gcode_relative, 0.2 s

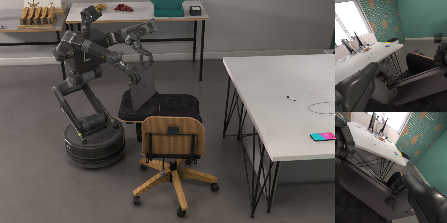R 654 -6 992, 7 24 -97, 84 51 18, 11, tips 17 31 124, 22 57 127, 5 56 125, -12 54 121, -27 52 110. L 573 149 1023, 35 -18 -92, -84 -49 -22, 15, tips 15 -30 124, 21 -62 125, 5 -59 122, -12 -53 118, -28 -62 109. Base. Camera 2530 -1395 2197, -63 56 -53, 66 75 1

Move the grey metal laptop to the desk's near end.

T1 G91 G1 X3.6 Y0.7 Z-2.4 A0.0 B0.2 C0.0 S0.3
T2 G91 G1 X4.3 Y1.1 Z-2.8 A-0.1 B0.2 C0.0 S19.9
T2 M100 (thumb) 0.1 1.2 0.6
T2 M100 (index) 0.0 -1.1 0.4
T2 M100 (middle) -0.1 -1.4 0.9
T2 M100 (ring) -0.1 -0.5 -1.1
T2 M100 (little) -0.4 -4.9 0.0
M100 (base) 0.6 -0.1 0.0
